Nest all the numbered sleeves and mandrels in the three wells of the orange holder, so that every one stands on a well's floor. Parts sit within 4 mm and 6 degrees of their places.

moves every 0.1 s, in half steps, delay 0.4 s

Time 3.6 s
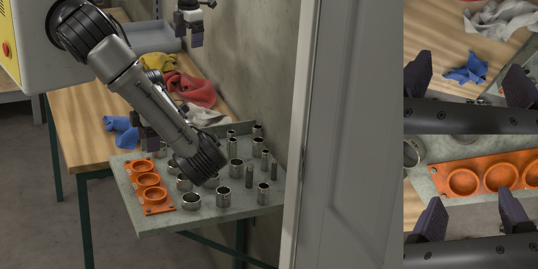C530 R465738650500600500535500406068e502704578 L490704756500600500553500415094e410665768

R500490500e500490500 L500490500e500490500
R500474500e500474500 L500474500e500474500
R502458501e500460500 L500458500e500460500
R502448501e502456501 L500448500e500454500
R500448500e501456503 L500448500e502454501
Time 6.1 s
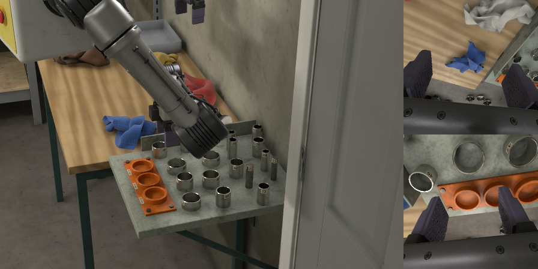C530 R480739655500600499534499406068e501684577 L490684755500600500553500415094e410645768

R500506500
hold
hold
R499518497
R499536497
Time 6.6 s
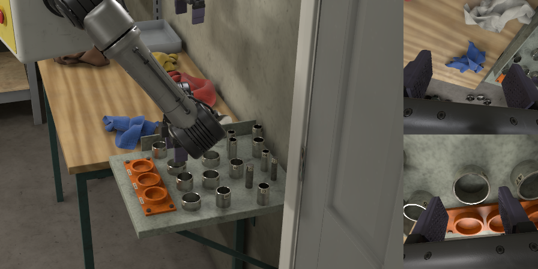C530 R484749656500600500534500406068e500685578 L490684755500600500553500415094e410645768

R498544499
R500540500
R502524501
hold
R500500500
R500500500502500501476
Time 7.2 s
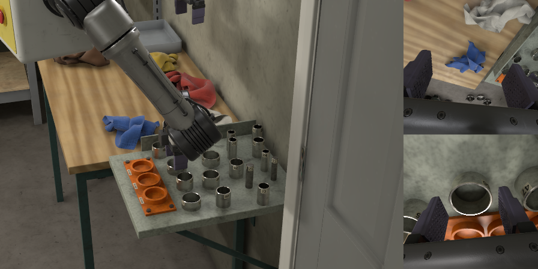C530 R484756656500600499534499406068e498687579 L490684755500600500553500415094e410645768

hold
hold
hold
hold
hold
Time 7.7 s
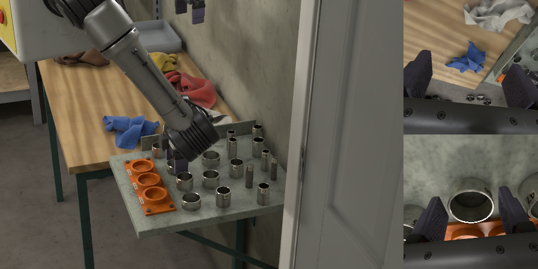C530 R484758656500600500534500406068e497687579 L490684755500600500553500415094e410645768

hold
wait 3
R500488500
R500476500
R500468500
R500466500e513488498
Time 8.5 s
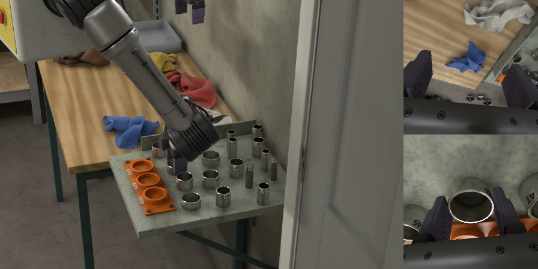C530 R484758656500600500534500406055e497687579 L490684755500600500553500415094e410645768

R500476500e512490500
hold
hold
R500500500
R499498497
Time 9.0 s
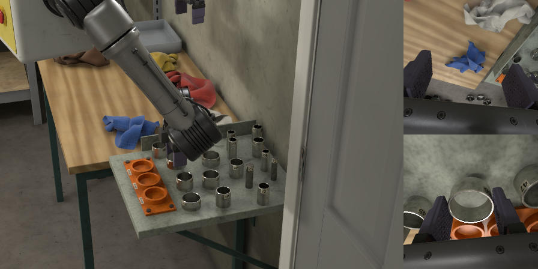C530 R484752656500600500534500406055e499686578 L490684755500600500553500415094e410645768

R492490491
R479484476
R458486457
R442492441
R435500432
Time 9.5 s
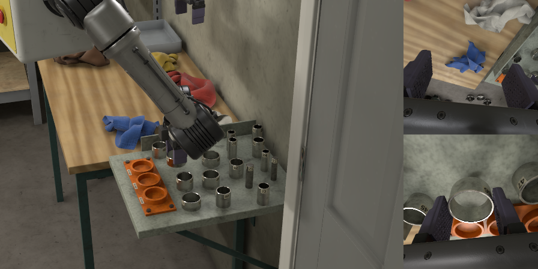C530 R484751656500600500534500406055e500685578 L490684755500600500553500415094e410645768

R439504434e481502449
R452508451e486500464
R471512470
R487510486
hold
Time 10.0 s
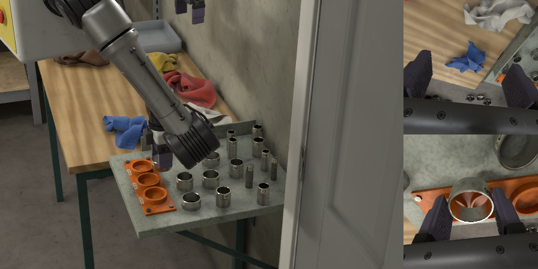C530 R473749644500600500534501406055e496686567 L490684755500600500553500415094e410645768

hold
hold
hold
R499504502
R499510502
R500512500
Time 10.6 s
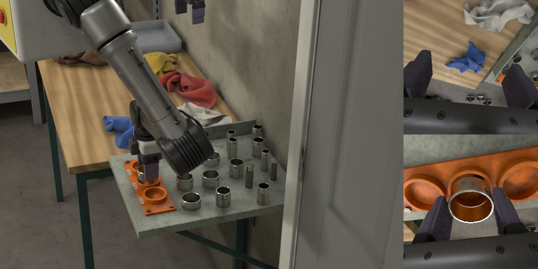C530 R465751636500600500534500406055e494686561 L490684755500600500553500415094e410645768

R500514500
R500518500
R500522500
R500514500
hold
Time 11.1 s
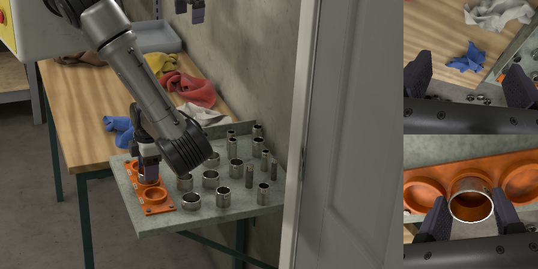C530 R465753636500600500534500406055e493687562 L490684755500600500553500415094e410645768

hold
R500500500500502500510
R500500500500502500509
hold
hold
hold
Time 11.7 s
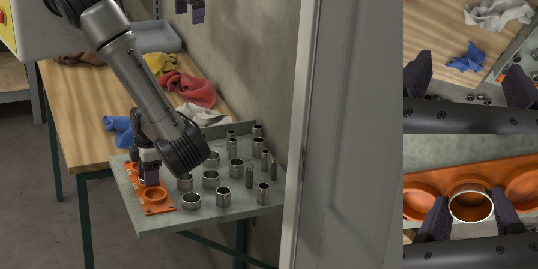C530 R465756636500600500534500406055e492687562 L490684755500600500553500415094e410645768

hold
R500496500
R504480498
R511462493
R537458473
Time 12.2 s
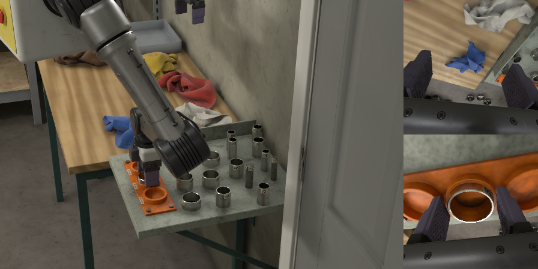C530 R465756636500600500534500406064e492687562 L490684755500600500553500415094e410645768

R562464453e538452450
R579480440e539442442
R584494435e530442441
R583504437e522444443
R579508440
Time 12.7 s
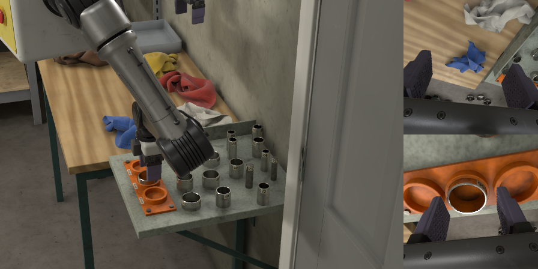C530 R469750634500600500534501406064e495684558 L490684756500600500553500415094e410645768

R562512453
R540512468
R520508486
hold
hold
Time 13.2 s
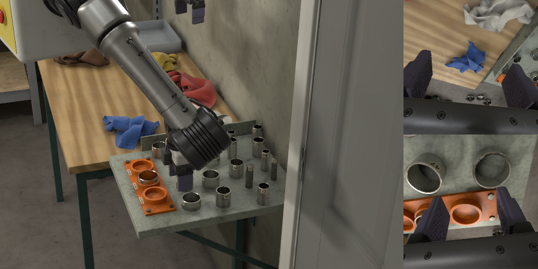C530 R492748616499600500534500406064e502668542 L491684755500600500553500415094e410645768

hold
hold
hold
R500518500
R500534500
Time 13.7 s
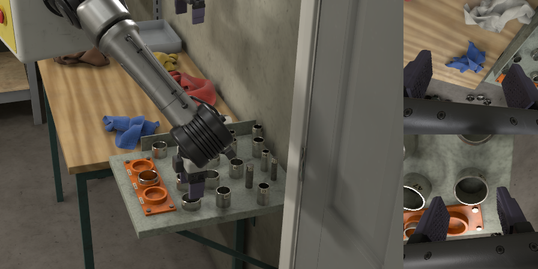C530 R496750614499600500534500406064e503667541 L490684755500600500553500415094e410645768

R498540499
R498536499
R500524500
hold
hold
R500498500498498499476
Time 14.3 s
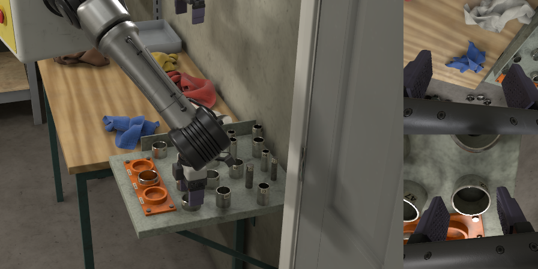C530 R496756613499600500534500406064e501669542 L490684755500600500553500415094e410645768

hold
R500500500500500500500
hold
hold
hold
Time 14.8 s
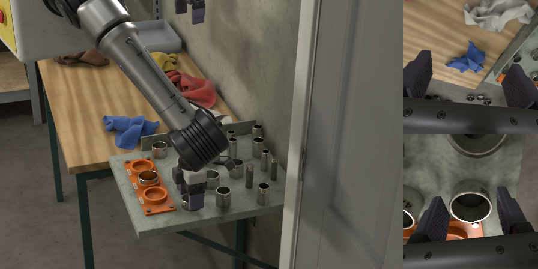C530 R496758614500600500534500406064e501671543 L490684755500600500553500415094e410645768

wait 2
R500488500
R500476500
R500466500
R500466500
R500478500
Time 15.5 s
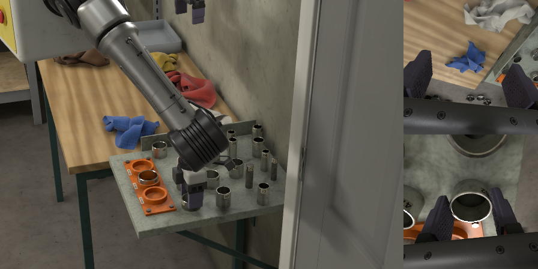C530 R496758613500600500534500406050e501671543 L490684755500600500553500415094e410645768

hold
hold
R500500500
R497498501
R488490505
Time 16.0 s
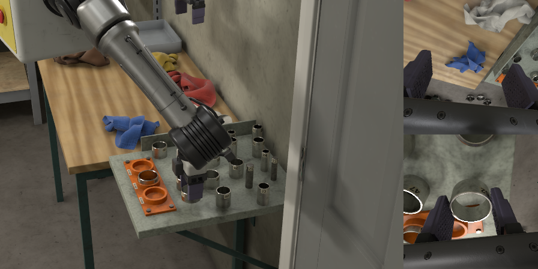C530 R496751613500600500534500406050e502668541 L490684755500600500553500415094e410645768

R473484507e502500501
R447486511e496510507
R425492517
R414500521
R418504522
R440510516
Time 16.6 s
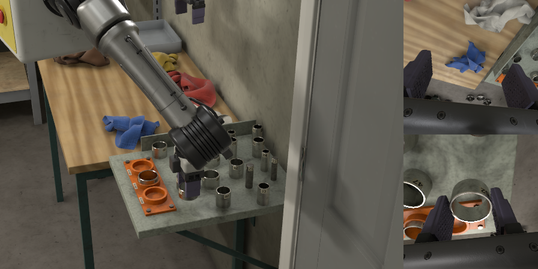C530 R492749614500600500534500406050e502669542 L490684755500600500553500415094e410645768

R463512508
R485508503
R495502501
hold
hold
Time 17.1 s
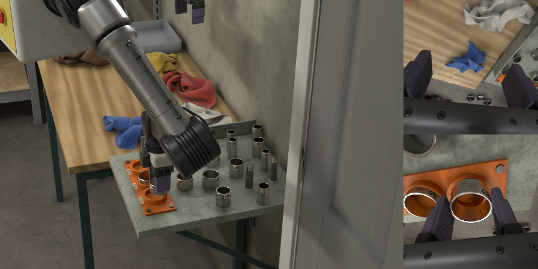C530 R473750619500600500534500406050e496676545 L490684755500600500553500415094e410645768

R500504500
R500510500
R500514500
R500514500
R500518500
R500520500
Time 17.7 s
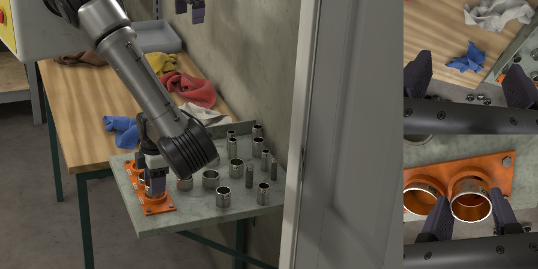C530 R471751619500600500534500406050e495678546 L490684755500600500553500415094e410645768

R500514500
hold
hold
R500500500500500500510
hold
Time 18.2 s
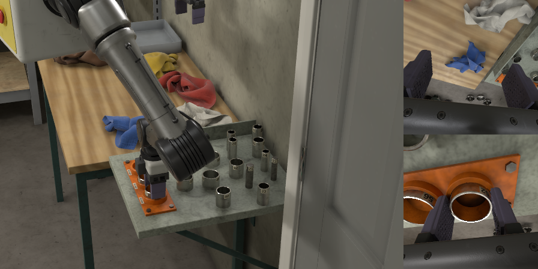C530 R471756619500600500534500406050e494679547 L490684755500600500553500415094e410645768

hold
hold
R502496501
R502478504
R507460508500500500506
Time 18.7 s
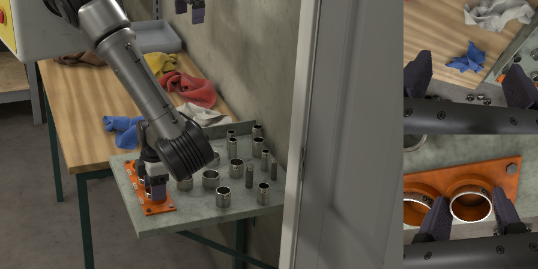C530 R471756619500600500534500406060e494679547 L490684755500600500553500415094e410645768

R526450531e527488518
R546452557e537492540
R561468577
R565486584
R565498584
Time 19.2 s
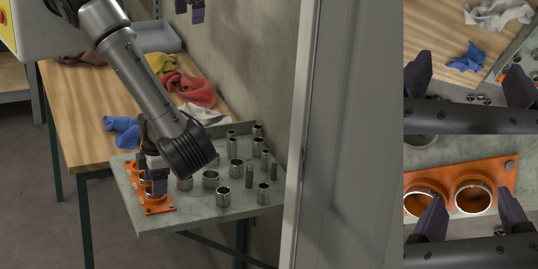C530 R473749622500600500534500406066e496678548 L490684755500600500553500415094e410645768

R566504585
R568508586e521504579
R568508586e520500581
R566510585e515500581
R560512579e509500577
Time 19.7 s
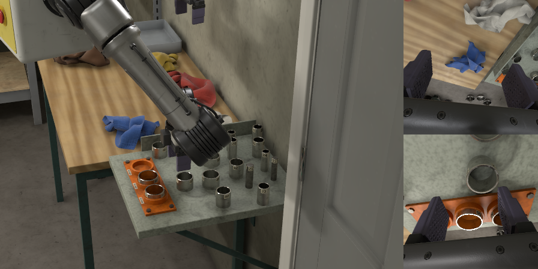C530 R488745641500600500534500406066e502679561 L490684755500600500553500415094e410645768

R549514563e505498563
R534514541501500498500
R517510519
hold
hold
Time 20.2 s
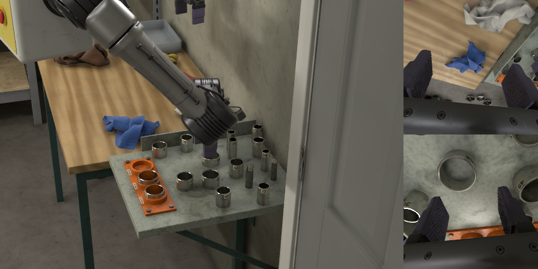C530 R506749665499600500534500406066e507679586 L490684756500600500553500415094e410645768

hold
R499516497
R498534499
R498542499
R500536500
R500522500
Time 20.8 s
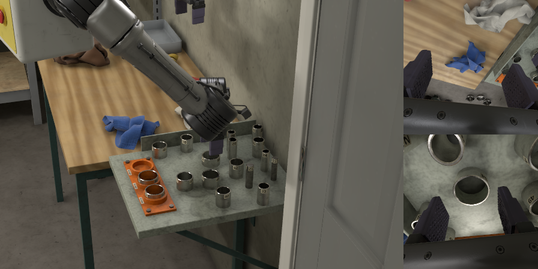C530 R509750667500600500534500406066e507680589 L490684755500600500553500415094e410645768

R500508500
hold
R500500500500500500476
hold
hold
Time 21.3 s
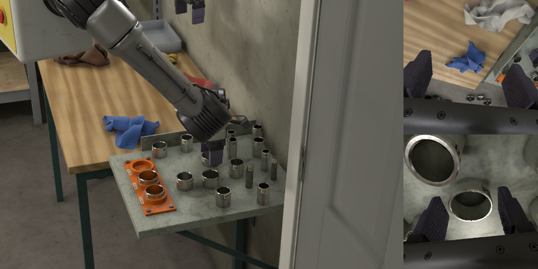C530 R508758667500600500534500406066e504682591 L490684755500600500553500415094e410645768

hold
hold
hold
hold
hold
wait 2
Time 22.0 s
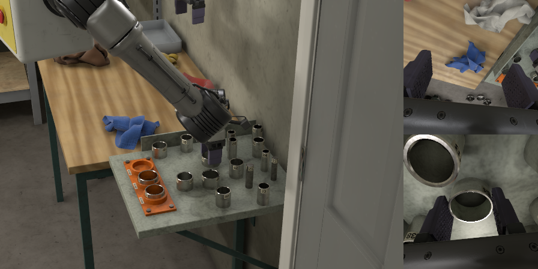C530 R508758667500600500534500406053e503682591 L490684755500600500553500415094e410645768

R500488500
R500476500
R502466501
R503466499
R500476500
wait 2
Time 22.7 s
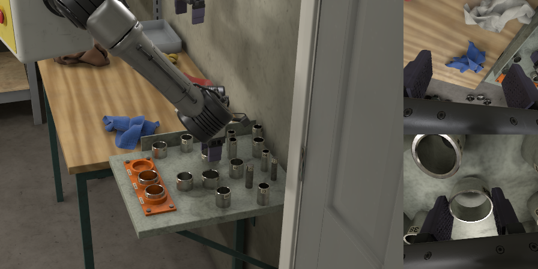C530 R508754667500600500534500406052e505681590 L490684755500600500553500415094e410645768

hold
R484492495
R464484491
R435482481e493506475
R413486475e487512474
R402490473e480518475
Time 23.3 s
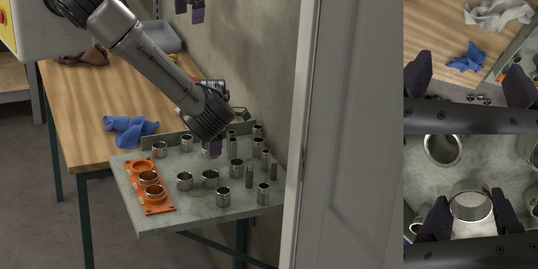C530 R508751667500600500534500406052e506680589 L490684755500600500553500415094e410645768

R398494473e474522478
R399496474e469522482
R400498472e465524484
R400502472e464526486
R407508473e462526490
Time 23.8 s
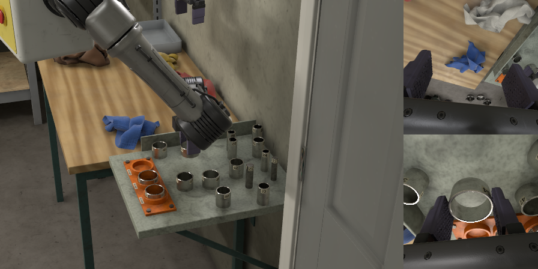C530 R491748662500600500534500406052e503683583 L490684755500600500553500415094e410645768

R434518482e468522495
R461522491e478514499
R484516495
hold
R500500500
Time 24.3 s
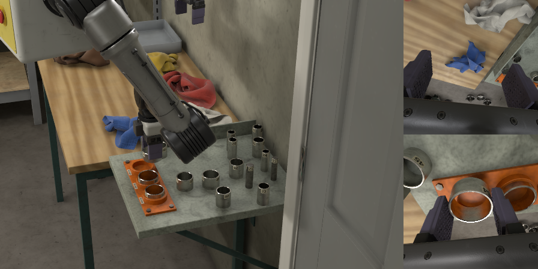C530 R465748655500600500534500406052e494690579 L490684755500600500553500415094e410645768

hold
hold
hold
R503504499
R503508499
R502512501
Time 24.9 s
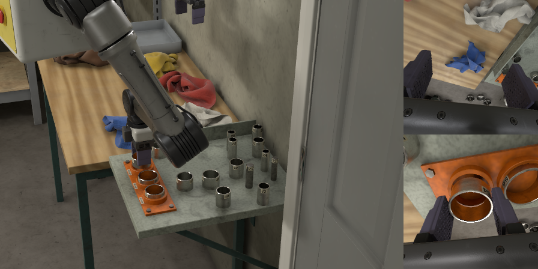C530 R459751653500600500534500406052e491692579 L490684755500600500553500415094e410645768

R500516500
R500518500
R503522502
R502514501
hold
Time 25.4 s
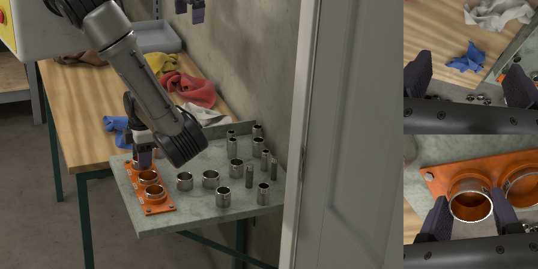C530 R459753653500600500534500406052e490692579 L490684755500600500553500415094e410645768

hold
hold
R502500501500500500510
R502500501500500500507
hold
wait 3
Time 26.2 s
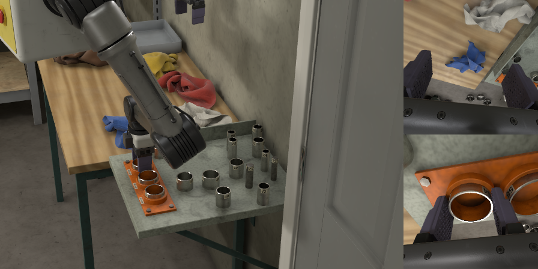C530 R459756653500600500534500406052e489692579 L490684755500600500553500415094e410645768

R501490498
R501470498
R518452489
R545442475
R570452460e549460452
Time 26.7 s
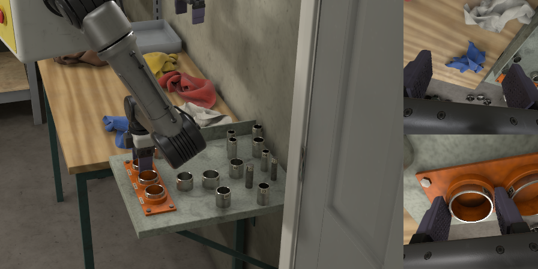C530 R460756653500600500534500406059e489692579 L490684755500600500553500415094e410645768

R582478451e549454443
R588498447
R589508446
R578514453
R559516467
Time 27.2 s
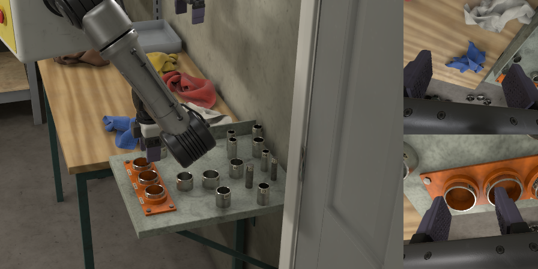C530 R470744647500600500534500406059e499684570 L491684755500600500553500415094e410645768

R531514483
R513506494
hold
hold
hold
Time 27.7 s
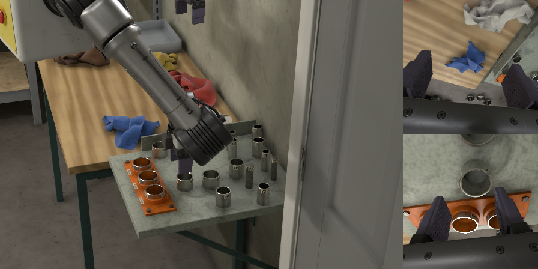C530 R489747636500600500534500406059e503677559 L491684755500600500553500415094e410645768

R500516500
R500532500
R497540501
R498536499
R500522500
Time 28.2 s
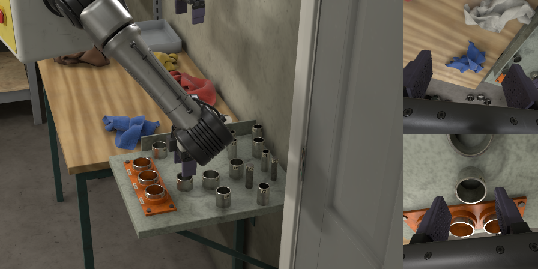C530 R491748635500600500534500406059e504677559 L490684755500600500553500415094e410645768

hold
hold
R500500500500500500475
R501500498
hold
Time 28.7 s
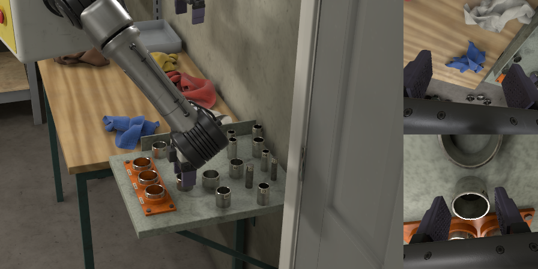C530 R490756635500600500534500406059e501680560 L490684755500600500553500415094e410645768

hold
hold
hold
hold
hold
R500488500
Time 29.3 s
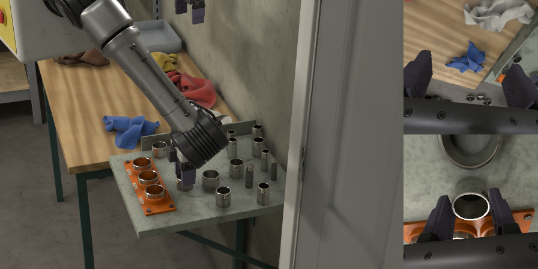C530 R491756635500600500534500406046e501680560 L490684755500600500553500415094e410645768

R500476500e511488497
R500466500
R500466500
R500478500500500500500
hold
hold
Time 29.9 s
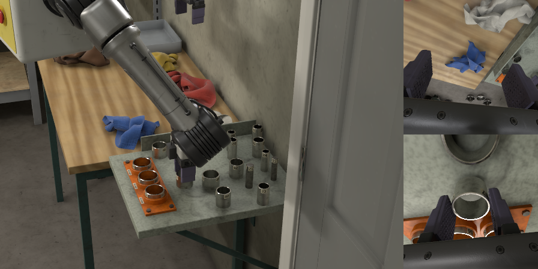C530 R491751635500600500534500406046e503678559 L490684755500600500553500415094e410645768

hold
R487488506
R472478516
R450476531
R432480541
R417482547e480534551
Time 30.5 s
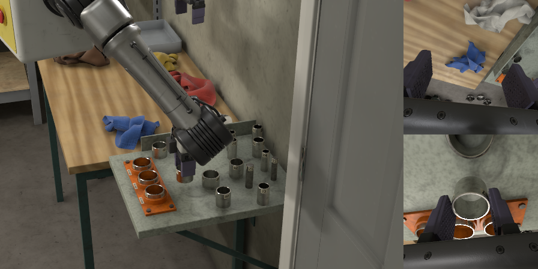C530 R490749635500600500534500406046e503677559 L490684755500600500553500415094e410645768

R416484548e477534556
R419490548e470536559
R424500544
R445512531
R469520517
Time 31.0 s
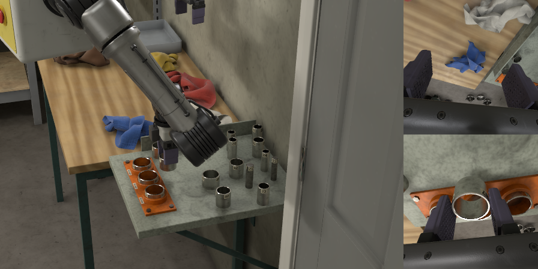C530 R474743645500600500534500406046e499684570 L490684755500600500553500415094e410645768

R489514507
hold
hold
hold
R501506498
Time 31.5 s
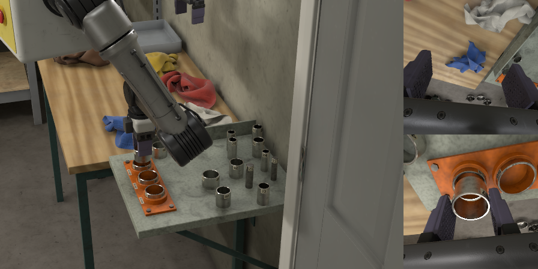C530 R460745653500600500534500406046e492690579 L490684756500600500553500415094e410645768

R503512499
R502520501
R500526500
R500532500
R500532500
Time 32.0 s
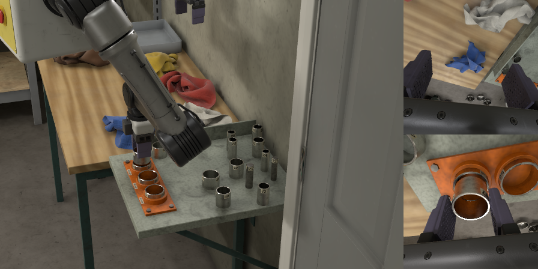C530 R460746653500600500534500406046e492691579 L490684755500600500553500415094e410645768

R500520500
hold
hold
R500500500500500500510
R500500500500500500509
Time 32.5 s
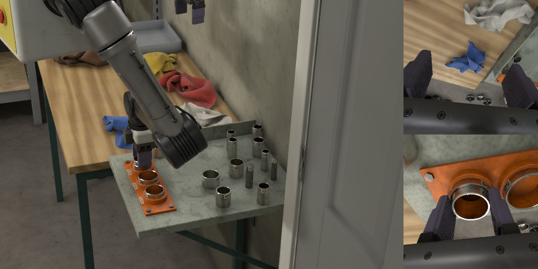C530 R460754653500600500534500406046e490692579 L490684755500600500553500415094e410645768

hold
hold
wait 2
R503496499
R505480499
R515462495500500500506e522486494
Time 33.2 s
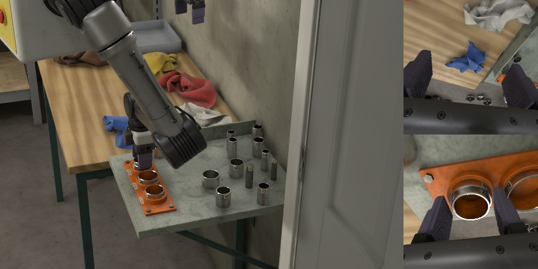C530 R460754653500600500534500406055e490692579 L490684755500600500553500415094e410645768

R546458485e539472481
R579466476
R599478470
R602492467
R602500467
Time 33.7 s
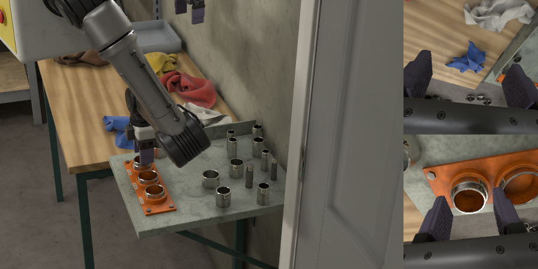C530 R462748653500600500534500406055e492691578 L490684755500600500553500415094e410645768

R604504468
R601506469e531462470
R596510470e528464475
R577512475
R551512484
